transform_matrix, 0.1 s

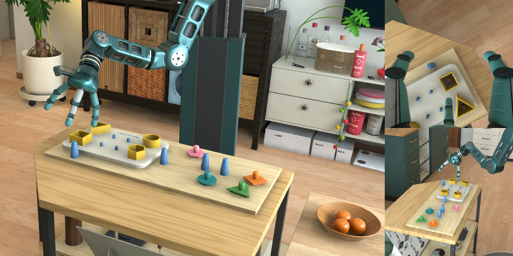R 456 -379 116, 29 -26 -92, -92 -33 -20, 148, tips 0 -84 153, 73 42 152, -73 42 152. Base. Camera 1721 159 647, -92 -12 -38, -16 98 7
matrix: 0.250 -0.924 0.290 0.456 -0.907 -0.329 -0.264 -0.379 0.339 -0.197 -0.920 0.116; gripper: 0.148; thumb: 0.000 -0.084 0.153; index: 0.073 0.042 0.152; middle: -0.073 0.042 0.152
base: 0.000 0.000 0.000

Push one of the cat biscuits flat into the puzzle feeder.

matrix: 0.250 -0.924 0.290 0.458 -0.907 -0.329 -0.264 -0.381 0.339 -0.197 -0.920 0.116; thumb: 0.000 -0.085 0.152; middle: -0.072 0.042 0.153
